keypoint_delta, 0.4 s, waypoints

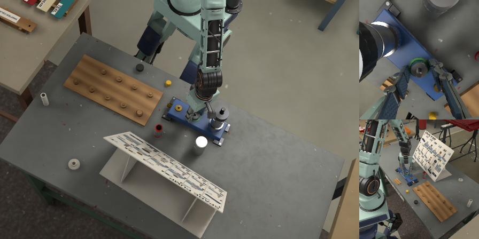R 238 1439 665, 0 100 1, -82 0 -57, 44. Base. Camera 1495, 11 91 40, 99 -12 0

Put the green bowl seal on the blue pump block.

R500501499513501509489501492
